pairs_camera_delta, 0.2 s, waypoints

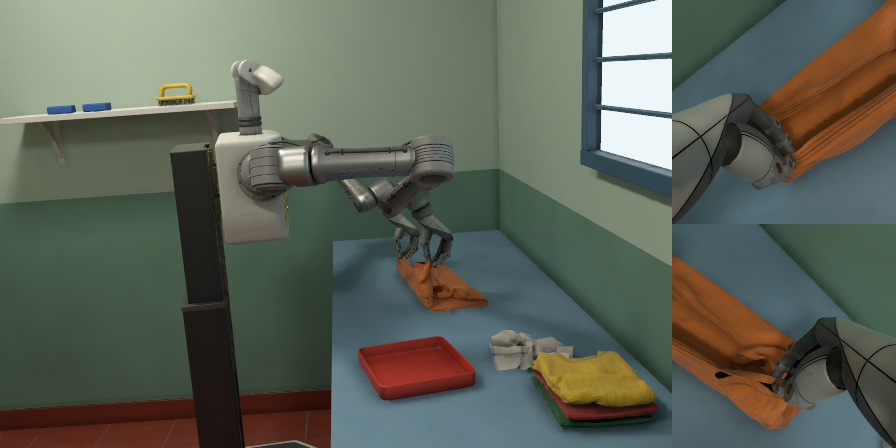R 283 111 1962, -19 97 17, 97 15 19, 0, tips 18 47 133, 26 60 136, 6 59 134, -11 54 132. L 227 109 2254, -18 96 19, -97 -15 -17, 0, tips 18 -46 132, 24 -60 134, 7 -60 134, -11 -57 131. Base. Camera 1482, -7 -97 -22

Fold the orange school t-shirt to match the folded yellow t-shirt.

R: position x=+23 y=+11 z=+6 rotation rx=-0.4 ry=-3.5 rz=+1.8 grip=+1 thumb thumb_x=+1 thumb_y=+12 thumb_z=-4 index index_x=-2 index_y=-11 index_z=-4 middle middle_x=+0 middle_y=-4 middle_z=-2 ring ring_x=+0 ring_y=+0 ring_z=+0 | L: position x=+10 y=+2 z=+2 rotation rx=-0.3 ry=-0.7 rz=+3.0 thumb thumb_x=+0 thumb_y=-10 thumb_z=-4 index index_x=-1 index_y=+7 index_z=-3 middle middle_x=+0 middle_y=+2 middle_z=-1 ring ring_x=+0 ring_y=-1 ring_z=+0 | base forward=+0 left=+0 turn_left=+0.0
